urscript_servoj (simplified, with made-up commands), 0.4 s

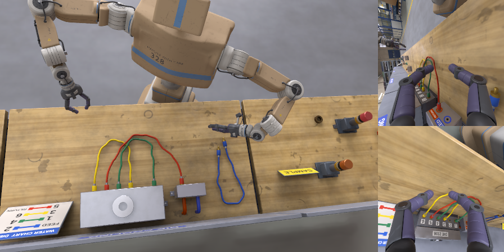R joints 118 67 -124 115 -53 6 0, 400 -332 141, 27 31 -91, -75 66 0, 31, tips 0 -24 146, 0 23 146. L joints -23 77 19 117 -65 37 41, 253 299 145, 4 -82 -56, -22 54 -81, 30, tips 0 24 146, 0 -23 147. Torso joints 557. Base. Camera 748 148 1426, -34 3 -94, -32 94 14
right: servoj([2.0601, 1.1625, -2.1643, 2.0133, -0.9323, 0.1079, 0.0073])
right: rq_move(193)
right: set_thumb([0.000, -0.024, 0.146])
right: set_index([0.000, 0.023, 0.146])
left: servoj([-0.4086, 1.3366, 0.3296, 2.0378, -1.1311, 0.6397, 0.7218])
left: rq_move(194)
left: set_thumb([0.000, 0.024, 0.146])
left: set_index([0.000, -0.023, 0.147])
set_torso([0.557])
set_base([0.000, 0.000, 0.0000])

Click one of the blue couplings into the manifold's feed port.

right: servoj([2.0575, 1.1636, -2.1656, 2.0141, -0.9294, 0.1056, 0.0058])
left: servoj([0.0793, 1.4383, -0.2189, 2.0117, -1.1231, 0.5752, 0.2722])
left: rq_move(192)
left: set_thumb([0.000, 0.024, 0.147])
set_torso([0.558])
set_base([0.000, 0.000, 0.0001])
